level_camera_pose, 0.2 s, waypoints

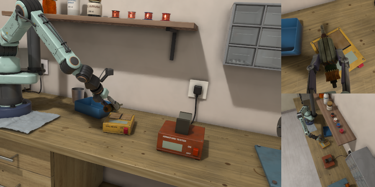R -96 281 830, 40 72 57, 89 -16 -43, 35. Camera 378, 2 26 97, 100 -8 0
R476570457540572557589484457035

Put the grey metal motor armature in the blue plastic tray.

R473570464528572563596485475026
